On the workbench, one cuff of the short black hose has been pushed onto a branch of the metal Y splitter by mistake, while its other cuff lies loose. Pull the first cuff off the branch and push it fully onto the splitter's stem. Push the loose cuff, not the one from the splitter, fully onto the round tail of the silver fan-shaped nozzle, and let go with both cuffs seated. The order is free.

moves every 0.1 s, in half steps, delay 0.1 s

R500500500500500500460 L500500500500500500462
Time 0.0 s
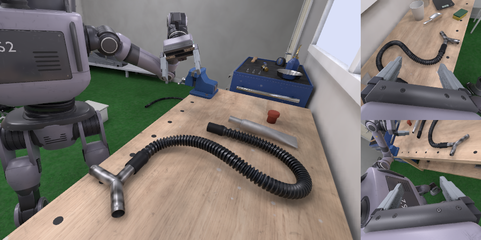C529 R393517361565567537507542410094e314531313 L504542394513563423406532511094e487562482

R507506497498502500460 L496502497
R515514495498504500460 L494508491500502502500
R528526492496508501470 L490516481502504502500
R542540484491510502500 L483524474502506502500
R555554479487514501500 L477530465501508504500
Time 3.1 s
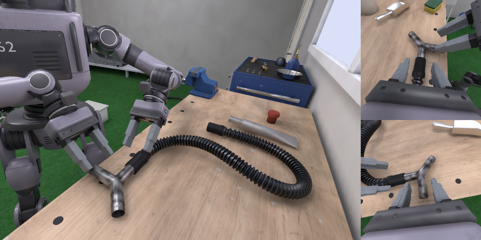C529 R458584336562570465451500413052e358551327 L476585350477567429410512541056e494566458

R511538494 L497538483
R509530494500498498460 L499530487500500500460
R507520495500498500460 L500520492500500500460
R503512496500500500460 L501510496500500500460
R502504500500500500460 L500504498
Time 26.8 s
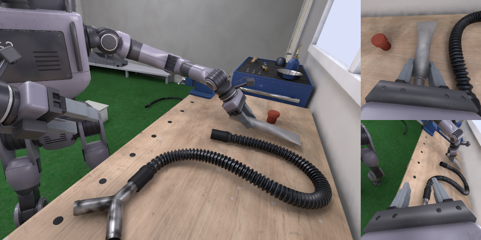C529 R452555339548555568579439494056e359539324 L574585406572567481455524414039e495552477

R503492505498492491500 L448478473490528500500
R503492505496492491500 L440486475487532501500
R505492505496494491500 L435490478485534501500
R505494505498494491500 L433490480485534501500
R504494503498494491500 L433490480485534501500
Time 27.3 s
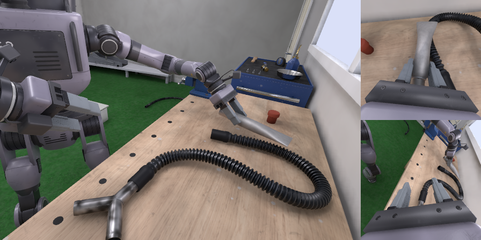C529 R453553340548553570574433500056e360539325 L557581400561564454431514429039e487557486

R503494505498492491500 L433490480485534501500
R503494505496492489500 L432490482485534501500
R505494505496494489500 L430490481485534501500
R503494505498494491500 L429488479484534501500
R503494505498494491500 L430490481485534501500
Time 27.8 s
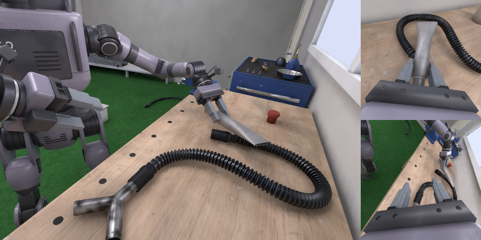C529 R454552341548551571568427507056e361539326 L539578394541557429412505453039e478564492

R504494503498494491500 L430490483485534501500
R503494505498492491500 L428488481485534501500
R503494505498492491500 L428490483485534503500
R505494505496494491500 L430490483485536503500
R505494505496494491500 L430488485485536501500
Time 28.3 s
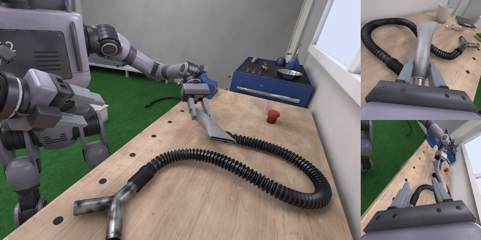C529 R455550343548549573561422513056e363539327 L520576390514547413401499483039e472569494

R503492505498494491500 L428488485485534501500e486516499
R504494503498492491500 L428488485484534501500e486516497
R504494503498492491500 L427490487485536501500e489520492
R505494505498494491500 L429488487485534501500e490522488
R503494505496494491500 L427488487485534503500
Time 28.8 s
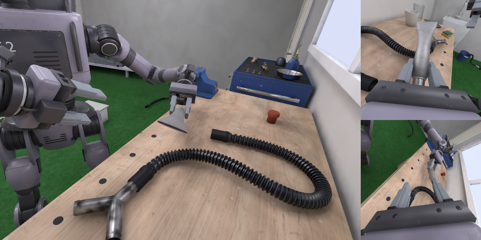C529 R456548344547547575553417519056e365538329 L500573386484535408401498516039e468574492

R503494505496494491500 L427488489485534503500
R503494505498494491500 L430490492485534501500
R504496503498494491500 L438490491487530501500
R504496503497494493500 L448490493489526502500
R502496502499496496500 L462494496492518500500
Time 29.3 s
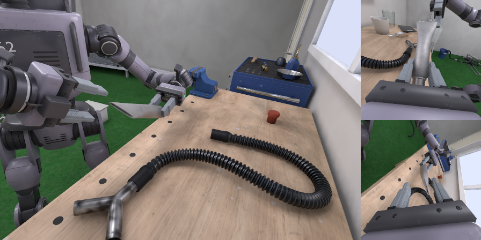C529 R457547345546545576545414524056e367537330 L483570383457524413410500544039e468578488

R502498502 L476496497494512501500
R500500500500498498500 L488498498
hold
hold
R504504509
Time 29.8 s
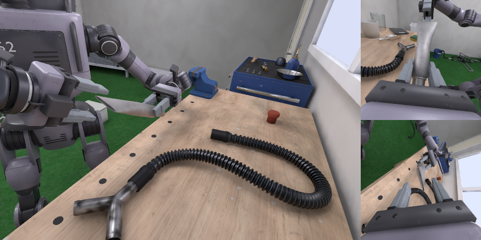C529 R457547345545545577543413525056e367537330 L479570382453521414413501549039e468579487

R510510519 L500500500500500502500
R518518530500502502500
R522522539
R525524546
R527526546
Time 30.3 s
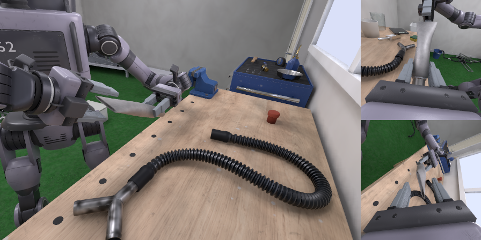C529 R462551354546545577544414525056e369540333 L479570382453521415413500549039e468579487

R526524542
R521520535
R518518530
R517516526
R514514523
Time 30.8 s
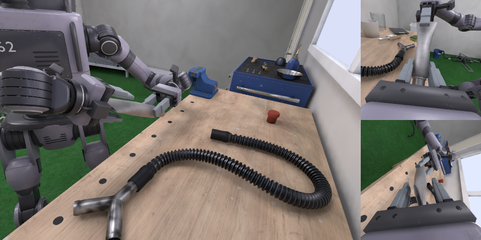C529 R468557363546545577544414524056e373543337 L479570382453521415413500549039e468579487

R510512519500500500460
R506506511500500500460
R503504505500500500460
R502502502 L500498500
R502500502500500500460 L500498500
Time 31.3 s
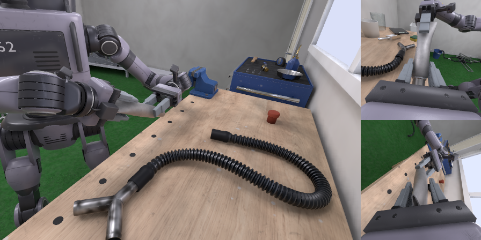C529 R470559366546545577544414524033e375544339 L479570383453521415413500549039e468579487

R502500502500500500490
R500500502500500500490
R500500502500500500490
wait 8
L498500500500500500517
hold
hold
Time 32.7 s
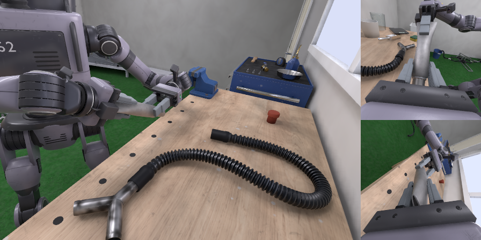C529 R470559366546545577544414524033e375544339 L479570383453521415413500549039e468579487

hold
hold
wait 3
L504496503
L506492509
L510486519
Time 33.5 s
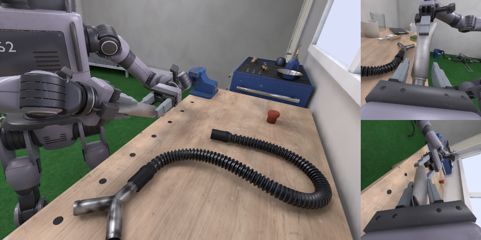C529 R470559366546545576544414525033e375544339 L480569383453521415413500549056e468578487

R500500500 L514476530
L523470537500498500500
R502498500498502500500 L529468539502494500500
R504498501498504498500 L532472533505490503500
R504496501499506496500 L532478523507484506500
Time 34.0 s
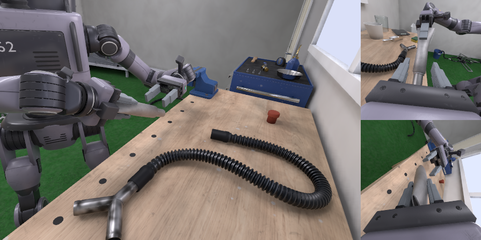C529 R470559366547546576544414525033e374544338 L486562392455522413411500546056e468576491

R506496501499508496500 L535488509509476506500
R508494502499508496500 L537496499511470508500
R508494502497508495500 L538500496512466511500
R508492502497510495500 L538502496512466511500
R508492502497510495500 L536504495512466509500
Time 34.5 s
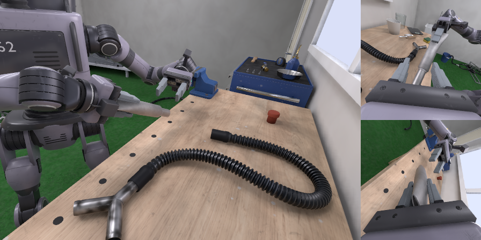C529 R472557367554545571542413524033e372546336 L495560393476528407403489521056e466573495

R508496500499510496500 L538504496512466509500
R508498502499510496500 L537506498514466509500
R508498502497510495500 L537508498514466509500
R508500502497510495500 L537510498512466511500
R508502502497510495500 L537510499512466511500
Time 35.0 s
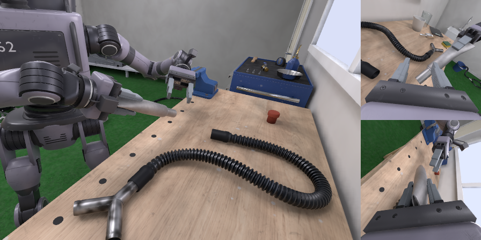C529 R474556367562545564541412522033e369547334 L506561393503539408403480488056e468567499

R508502502497508495500 L539512500512464509500
R508502500497508495500 L539512500512464509500
R508504500497510495500 L536514501512466511500
R508504500497510495500 L536516501514466511500
R508504502499510494500 L536516501514466509500
